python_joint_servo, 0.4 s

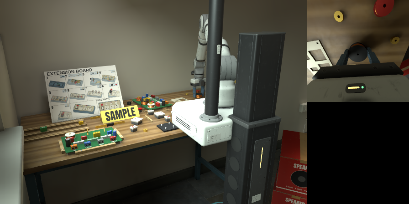R joints 23 57 85 0 39 -26, 625 -242 17, -1 0 -100, 5 -100 0, 56. Torso joints 572. Base. Camera -860 716 544, 88 -36 -31, -39 -92 -2
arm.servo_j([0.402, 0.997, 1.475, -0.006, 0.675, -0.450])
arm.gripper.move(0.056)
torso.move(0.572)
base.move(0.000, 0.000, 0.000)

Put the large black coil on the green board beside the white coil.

arm.servo_j([0.393, 0.886, 1.522, -0.006, 0.738, -0.441])
arm.gripper.move(0.046)
